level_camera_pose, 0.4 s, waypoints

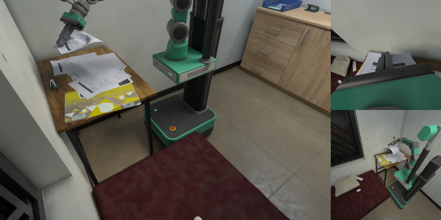R -482 348 838, -44 59 -68, -84 0 54, 2. Camera 1354, 0 68 74, 100 0 0
R379587459456559432416500554002

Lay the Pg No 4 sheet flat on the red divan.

R405587433461558428412500547000
